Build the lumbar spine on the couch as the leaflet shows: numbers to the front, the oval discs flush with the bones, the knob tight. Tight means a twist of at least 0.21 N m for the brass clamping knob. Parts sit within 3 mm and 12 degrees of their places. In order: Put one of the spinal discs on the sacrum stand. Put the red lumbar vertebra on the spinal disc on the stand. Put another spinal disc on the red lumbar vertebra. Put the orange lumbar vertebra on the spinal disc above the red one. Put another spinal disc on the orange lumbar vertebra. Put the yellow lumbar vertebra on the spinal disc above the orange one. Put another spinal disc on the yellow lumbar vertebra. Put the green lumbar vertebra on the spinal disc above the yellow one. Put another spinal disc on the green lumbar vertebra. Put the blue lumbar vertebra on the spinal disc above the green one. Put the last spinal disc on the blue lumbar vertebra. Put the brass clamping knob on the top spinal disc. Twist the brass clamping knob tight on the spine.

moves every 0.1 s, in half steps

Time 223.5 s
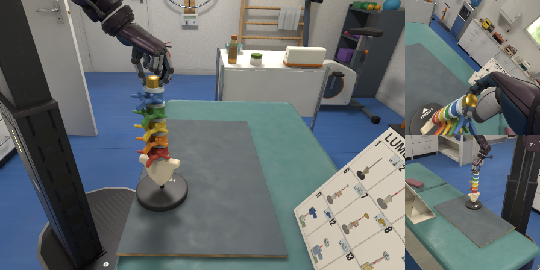C531 R474545380499600500600501500020t513523604i519555605m506556605r491536547l482535543e482444369

R498502500498538500500
R498502500498526500500
R498502500
hold
hold
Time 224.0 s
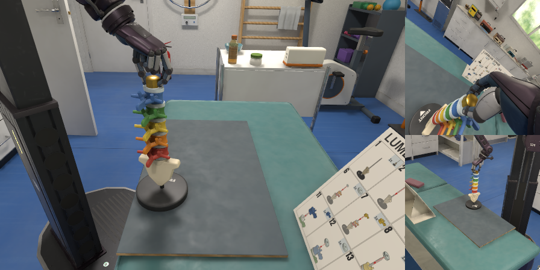C531 R474545380500600500598500483020t512523604i519555605m506556605r491536547l482535543e482445369

hold
R498500500t504524492i499487496m498488496
R498498500t501506499i500497499m500497499
Rt500499500i500502500m501501500
R498498502500496500500t500497500i499504500m501504500
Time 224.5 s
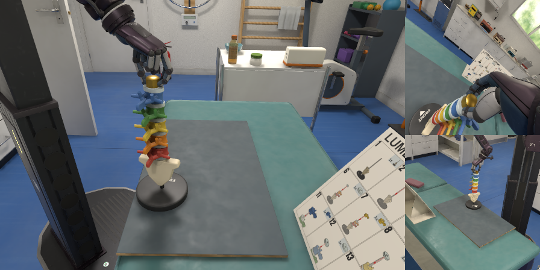C531 R474544380500600500598500483023t513521605i520556606m506557605r491536547l482535543e482445369

R498498502500474500500t500494500i499507500m500506500r500500501l500500501
R500498502500448500500t500488500i500513500m499513500r500499503l500499503
R500498502500422500500t500491500i500510500m499508500l500499502
R500500502500406500500t500495500i500505500m499504500r500498505l501498504e494478497
R500500502500398500500m500499500r500500503l500499502
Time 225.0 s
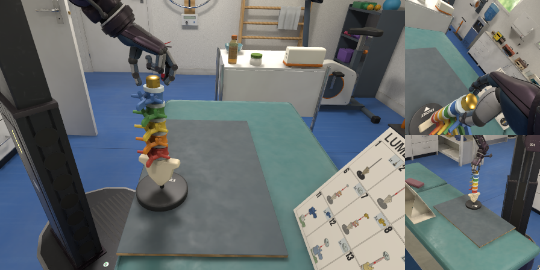C531 R474544380500600500594500533046t512510604i520568606m505569605r491535550l482534546e482442369

R500500502500396500500t500501500m500499500r500500503
R500498502500396502500t500501500l500500501
R500498502500396502500r500500502
R500498502500396502500l501500501
R499500504500396500500l501500501
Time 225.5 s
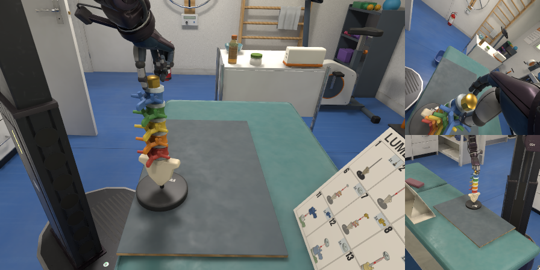C531 R474544379500600500529500596044t512511604i520568606m505568605r491535554l482533548e482437370

R499500504502396500500r500500501l501500501
R499500504502398502500l500500501
R500498502500398502500r500499501l500500501
R501498504500398500500l500500501
R501498504500396500500
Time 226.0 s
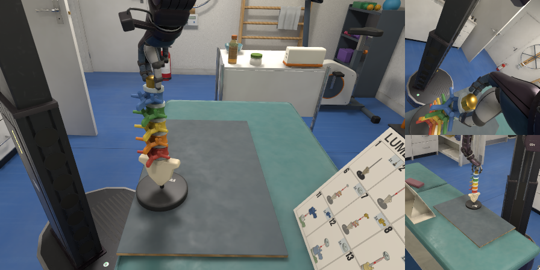C531 R474544379500600500441500581044t512511604i520568606m505568605r491534555l482533549e485436374

R499500504500396502500
R497500504500396502500
R497498504500400500500
R499498504500410500500
R499498504500426500500
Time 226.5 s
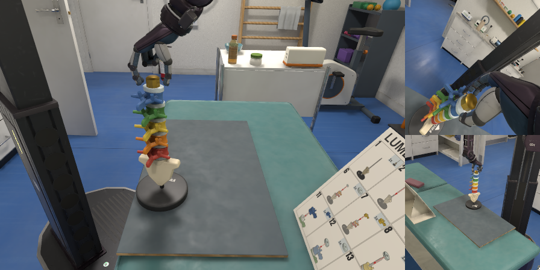C531 R474544380500600500400500506044t512511604i520568606m505568605r491534555l482533550e491435381

R500500502498458500500
R498500502498484500500
hold
hold
hold
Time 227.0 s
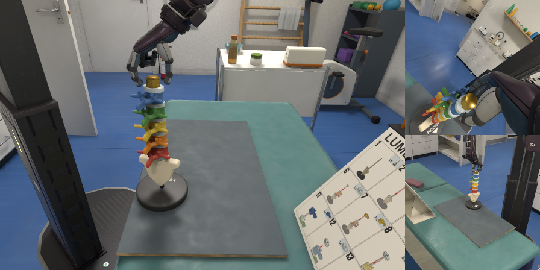C531 R474544380500600500401500487044t512511604i520568606m505568605r491534555l482533550e492435383

hold
hold
R498498502
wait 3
Rt500503500i500499500m500498500
R502500502t501512499i500494499m500494499r500500498l501500499
Rt500505500i500495500m500495500r501500500l501500500
Rt500504500i500495500m500495500
Rt500502500i500495500m500496500r500500501l500500501
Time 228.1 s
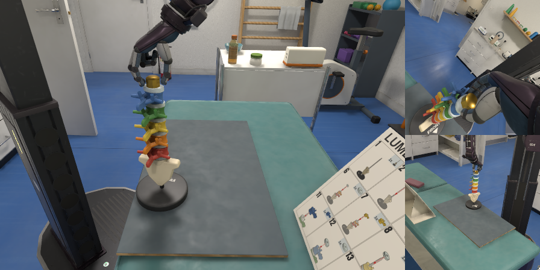C531 R475544379500600500401500487032t513518604i520563605m505562605r492534555l483533549e492435383

Rt500503500i500495500m500495500
Rt500504500i500495500m500495500
Ri500495500m500496500
Rt500499500i500495500m500501500
Rt501512497i500494498m500494498r500500499l500500499
Rt502526491i499488496m499488495r500500497l500500498
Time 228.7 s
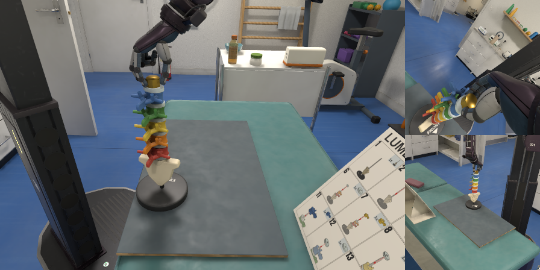C531 R474544379500600500401500487023t513521604i520556605m505557605r492534555l482533550e492435383

Rt503528490i498488496m499487495
Rt502525491m499489495l501500498
Ri498487496m500488495r500500498l501501498
Rr500500498
Rm500488496r500500498l500500498
hold
Rt501524491r500500498l500500498
R499502504
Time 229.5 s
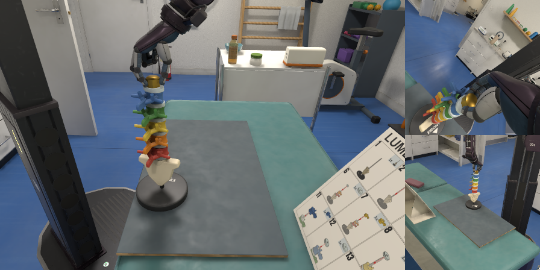C531 R475544379500600500401500487021t514522604i520556605m505557605r492534550l482534545e492435383

R499504504500502500500
R499504504500514500500t501526490i498486496m500487495r500501498l500501499
R499504504500528500500t501529488i498484495m500485494
R499504504500536500500t502532485i498483494m500484493l500501499
R499504504500536500500t504534484m499483492r500501499
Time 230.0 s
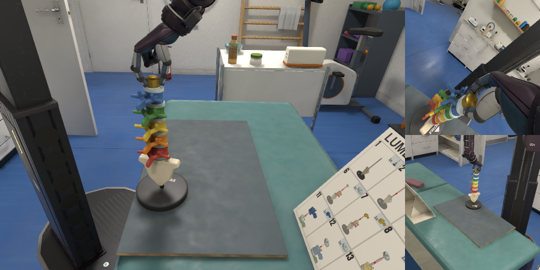C531 R475544379500600499400500506020t511523604i521554605m506557605r492535548l482535543e491435381

R499502504500536500500
R499502506500538500500t507534484
R499504506500538498500
R501502506500538498500t511533484m499481492r499501500
R501502508500538500500
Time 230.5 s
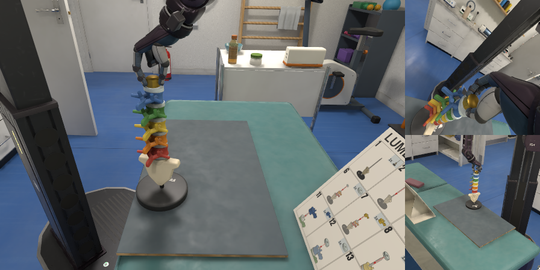C531 R474545379500600499407500537018t505524603i522552604m506558605r491536547l482535543e489435378

R501502508500538500500t515533484
R503502507500538500500
R503502507500538498500
R503502505500538498500
R503502505500538498500t514533484i496486494m498480491
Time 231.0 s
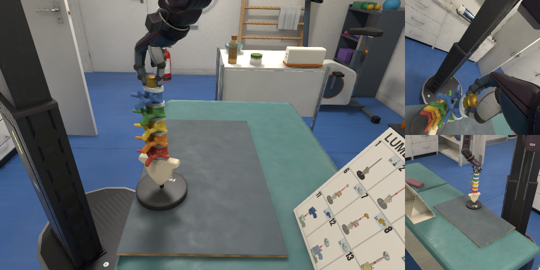C531 R474545379499600500424500565019t508524603i522552605m507558605r491536547l482535543e487436376

R505502505500540500500
R505502505500538500500
R505502505498524498500
R506502503498510498500t515533483m498479490
hold
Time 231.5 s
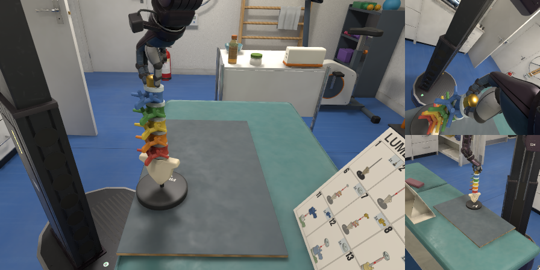C531 R474545379500600500438499578019t510524604i521553604m508559605r491536547l482535543e486436374

hold
R506500503t511526490i497489496m497483494
R504498503t503509498i498496499m498494499
Rt499499500i500501500m500501500
Rt499497500i500503500m500503500
Rt500495500i500504500m501504500
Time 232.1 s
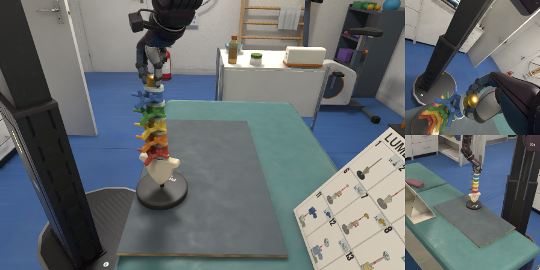C531 R474544379500600500438500578024t510522604i522555605m508561606r491536547l482535543e486436374

R504498503t501486500i500512500m499511499r500500501l500500501
Rt502489500i500514500m499511499r500498505l500498504
Ri499513500m497505500r500499504l500499503
Rt501499500i498503500m498498500
R497500504t501503500i498495500m498495500r500499504l501499504
